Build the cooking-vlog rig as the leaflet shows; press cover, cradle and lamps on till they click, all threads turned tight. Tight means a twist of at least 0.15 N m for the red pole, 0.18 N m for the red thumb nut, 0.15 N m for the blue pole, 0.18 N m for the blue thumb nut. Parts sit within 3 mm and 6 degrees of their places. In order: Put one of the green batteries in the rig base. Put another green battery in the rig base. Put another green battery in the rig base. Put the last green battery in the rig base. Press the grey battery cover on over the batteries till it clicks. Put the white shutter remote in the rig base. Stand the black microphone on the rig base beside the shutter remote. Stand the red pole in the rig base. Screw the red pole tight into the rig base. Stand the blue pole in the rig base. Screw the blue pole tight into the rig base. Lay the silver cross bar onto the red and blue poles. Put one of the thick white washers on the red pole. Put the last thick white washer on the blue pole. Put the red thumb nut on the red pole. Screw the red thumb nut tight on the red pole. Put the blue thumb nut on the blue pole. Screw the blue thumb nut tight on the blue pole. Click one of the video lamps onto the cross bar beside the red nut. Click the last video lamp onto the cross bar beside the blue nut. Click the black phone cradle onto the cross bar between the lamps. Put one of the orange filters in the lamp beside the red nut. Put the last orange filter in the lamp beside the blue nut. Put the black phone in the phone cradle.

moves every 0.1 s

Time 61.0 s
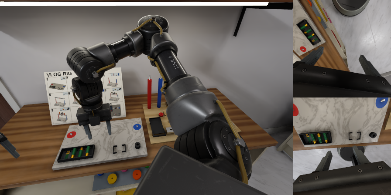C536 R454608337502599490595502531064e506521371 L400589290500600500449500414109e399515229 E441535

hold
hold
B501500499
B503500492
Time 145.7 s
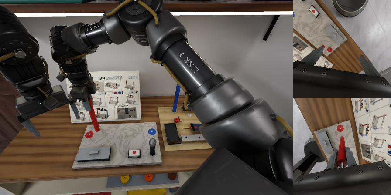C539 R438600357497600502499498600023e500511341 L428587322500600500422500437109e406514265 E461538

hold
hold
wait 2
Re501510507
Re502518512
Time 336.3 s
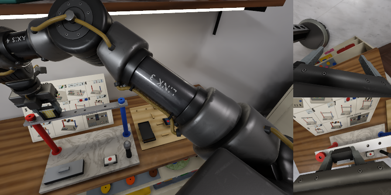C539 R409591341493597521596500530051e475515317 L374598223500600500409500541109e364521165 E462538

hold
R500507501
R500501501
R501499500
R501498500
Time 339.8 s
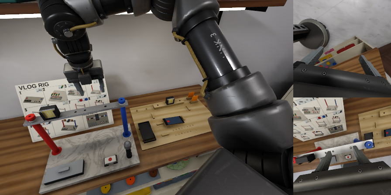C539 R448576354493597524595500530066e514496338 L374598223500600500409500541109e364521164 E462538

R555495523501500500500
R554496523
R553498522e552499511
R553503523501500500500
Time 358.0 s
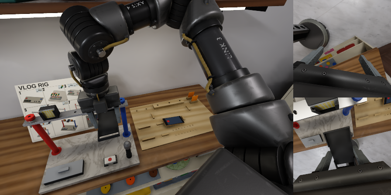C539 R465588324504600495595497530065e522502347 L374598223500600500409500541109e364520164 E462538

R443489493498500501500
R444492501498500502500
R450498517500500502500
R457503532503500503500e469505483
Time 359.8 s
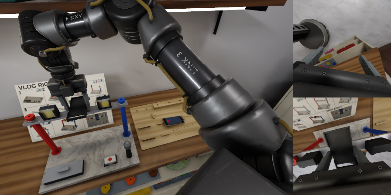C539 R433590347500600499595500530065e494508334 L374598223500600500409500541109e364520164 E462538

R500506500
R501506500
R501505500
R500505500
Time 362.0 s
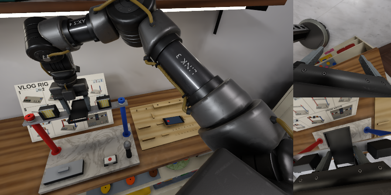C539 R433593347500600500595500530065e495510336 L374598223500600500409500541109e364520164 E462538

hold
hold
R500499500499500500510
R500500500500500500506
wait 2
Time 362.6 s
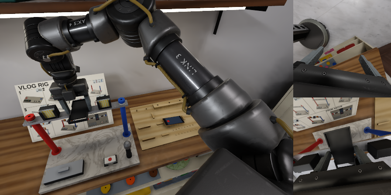C539 R433594347500600500595500530071e495510336 L374598223500600500409500541109e364520164 E462538

hold
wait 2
R501490500499499499500
R504479499
R517469499502500500500
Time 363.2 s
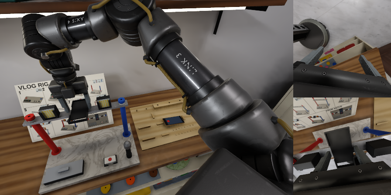C539 R433592347500600499595500530071e495508335 L374598223500600500409500541109e364520164 E462538

R532465498504500501500
R544464498505500502500
R548463498505500502487e551467505
R549463498506500501500e552467500
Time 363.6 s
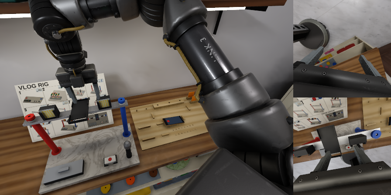C539 R447577346498600505595500530071e511497337 L374598223500600500409500541109e364520164 E462538

R549463498506500501500e552464491
R550467499506500501500e553469490
R552472503506500501500e554476492
R554485512505500501500e554488501
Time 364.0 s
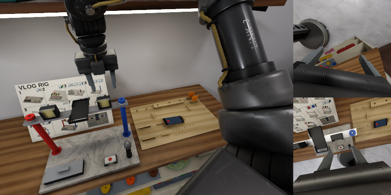C539 R464565346496599513595500530058e532486335 L374598223500600500409500541109e364520164 E462538

R554499521505500501500
R550515529505500500500
R544524532505500500500
R542529533504501500500
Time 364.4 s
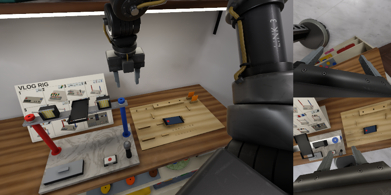C539 R483566354495598520595499531058e550488340 L374598223500600500409500541109e364520164 E462538

R540529533504500501500
R541530533505500501500
R542530534505500501500
R541529533505500501500
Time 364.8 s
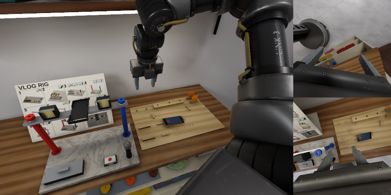C539 R501579369493596526595498530058e565498347 L374598223500600500409500541109e364520164 E462538

R541529533504500501500
R541530534505500501500
R541530533505501501500
R542530534505501501500e538532502
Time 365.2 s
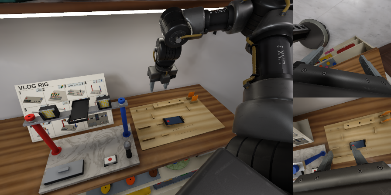C539 R516590381492595531595498530058e580511351 L374598223500600500409500541109e364520164 E462538

R542529534505500501500e537537501
R541529533505500501500e538543500
R541529533505500501500e537548499
R542530533505500501500e536548495
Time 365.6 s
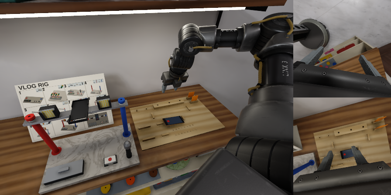C539 R532602394491593537595498530058e595526351 L374598223500600500409500541109e364520164 E462538

R542529534505500501500e534548492
R542529531504500501500e530546490
R543527530504500501500e528541487
R546527528503500501500
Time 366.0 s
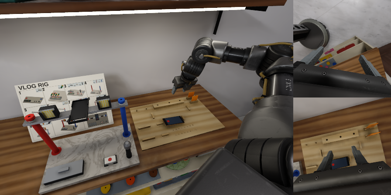C539 R548613407490591541595498530058e607544347 L374598223500600500409500541109e364520164 E462538

R548526526503500502500
R548525525
R548525524
R548524524501500501500
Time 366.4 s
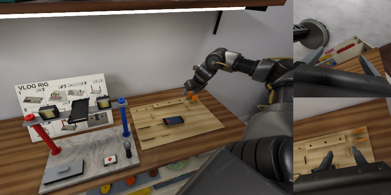C539 R564622416488589543595498530058e614552342 L374598223500600500409500541109e364520164 E462538

R547524523502500501500
R541520520502500502500
R532516516
R518508509
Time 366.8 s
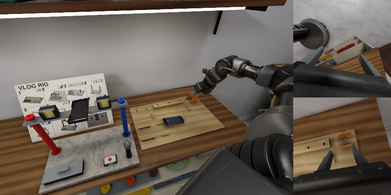C539 R583631424486589544595500530058e617556339 L374598223500600500409500541109e364520164 E462538

R507503504
hold
hold
hold
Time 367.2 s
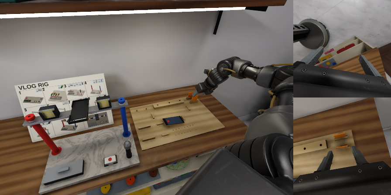C539 R585632425486588545595500530058e617556339 L374598223500600500409500541109e364520164 E462538

hold
R500505506500499500500
R500509511500498500500
R499515513
R498517512
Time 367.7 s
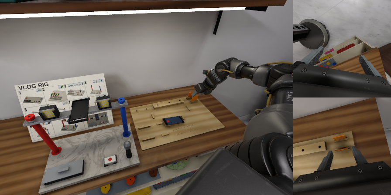C539 R584634428485588544595500531058e614555342 L374598223500600500409500541109e364520164 E462538

R498516509e490504509 Le500500500
R499511505
R499505502
hold
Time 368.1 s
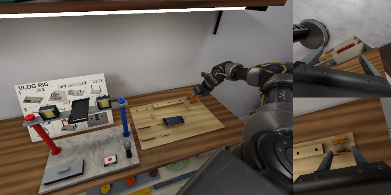C539 R584640431485589544595500532058e611556345 L374598223500600500409500541109e364520164 E462538

hold
R500500500500500500480
hold
hold
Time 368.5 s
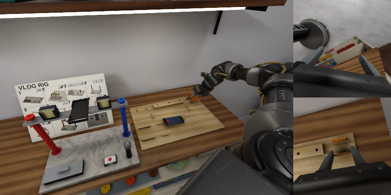C539 R584640431485589544595500532045e611556345 L374598223500600500409500541109e364520164 E462538

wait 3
R500500500500500500493
hold
hold
R500491500
R498482498
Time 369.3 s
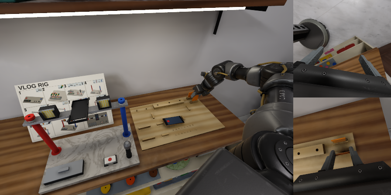C539 R584639431485589544595500532043e611556345 L374598223500600500409500541109e364520164 E462538

R489473491
R477471481500500501500
R466471472
R460473467499500502500
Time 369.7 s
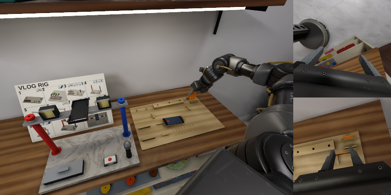C539 R575627424485588545595501531043e615555341 L374598223500600500409500541109e364520164 E462538

R457474465499499502500
R457475466498499502500
R462478470499499502500
R470483477499500502500
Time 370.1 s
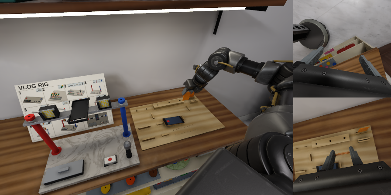C539 R560618411482588544595503532043e616554340 L374598223500600500409500541109e364520164 E462538

R483491486
hold
R499500499
hold
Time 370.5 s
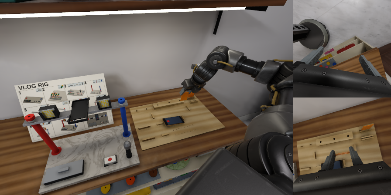C539 R557617409482588543595504532043e616553340 L374598223500600500409500541109e364520164 E462538

hold
R499497500 L500498500
R499491500e500490500 L500491500e500491500
R500482500e500481500 L500482500e500482500
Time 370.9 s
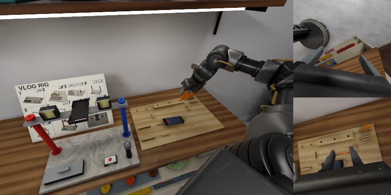C539 R557616409481588543595504532043e616554340 L374597223500600500409500541109e364521164 E462538

R500474500e500474500 L500474500e500475500
R501472499e500475500 L500472499e501474499
R500472500e500476500 L500472499e501475499
R500477500e500477500 L500477500e500477500
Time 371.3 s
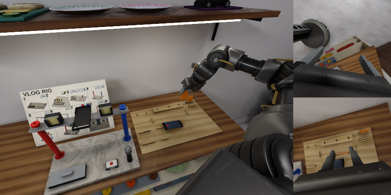C539 R557615409481588543595504532043e616553340 L374596223500600500409500541109e364520164 E462538

R500486500e500480500 L500486500e498482501
hold
L500500500
hold
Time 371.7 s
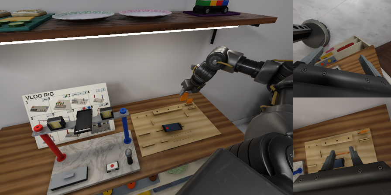C539 R557617409482588543595504532043e616553340 L374599223500600500409500541109e364521164 E462538

hold
hold
R486494494
R471489488
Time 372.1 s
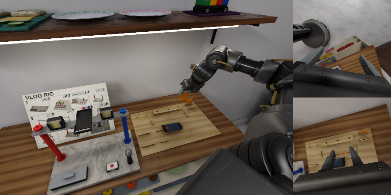C539 R554616408481588543595505532043e615553341 L374598223500600500409500541109e364521164 E462538

R456484482
R451482480
R447480478500500500500e469478523
R447480478
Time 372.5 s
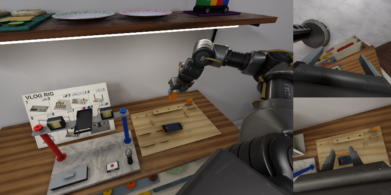C539 R535609400481588544595504532043e606547348 L374598223500600500409500541109e364520164 E462538

R447480478501500500500e459470523
R447481478e455463520
R447480478e451458517
R447479478e448457513
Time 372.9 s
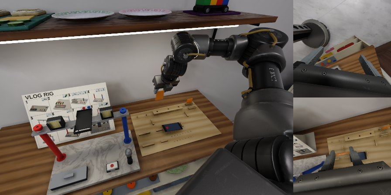C539 R515601392482588545595504532043e589534356 L374598223500600500409500541109e364521164 E462538

R447480478e446458509
R447480479e444461505
R447480479e442461500
R447480478501500501500e442464496
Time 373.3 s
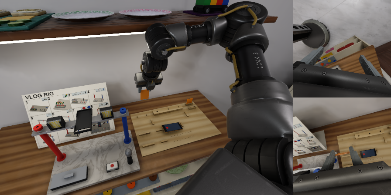C539 R495594383482588544595504532043e568519358 L374598223500600500409500541109e364520164 E462538

R447480478e441467492
R447480478
R447480478500500500500
R447480478e444475482
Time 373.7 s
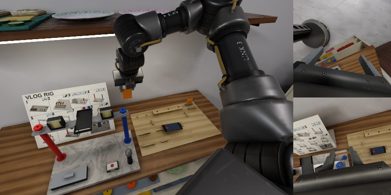C539 R475586375481587545595504531043e547508355 L374598223500600500409500541109e364520164 E462538

R447481479e445473476
R447480479e448476474
R447480478501500501500
R448480478
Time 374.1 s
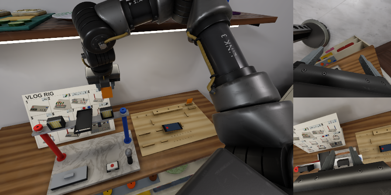C539 R457580368482587546595504531043e526499346 L374598223500600500409500541109e364520164 E462538

R448481479
R448481479e453489467
R447484476e452488460
R448489473e452493460
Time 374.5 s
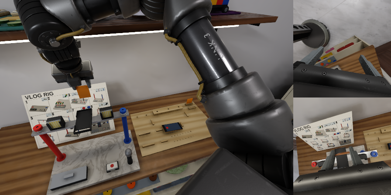C539 R435572358481587546595504531043e508495333 L374598223500600500409500541109e364520164 E462538

R451500469500500500500
R454511468499501499500
R459522466499501498500
R464527466499500497500
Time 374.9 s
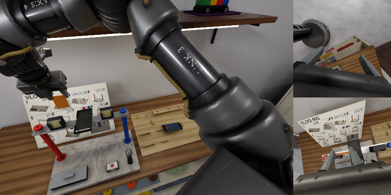C539 R418577345484588545595502530043e490499321 L374598223500600500409500541109e364520164 E462538

R471526469499500497500
R478520476
R488511486
R496505495499500500500
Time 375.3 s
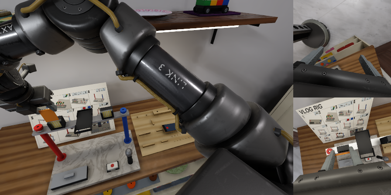C539 R410584337486588545595500530043e479506313 L374598223500600500409500541109e364520164 E462538

hold
hold
hold
R500500500
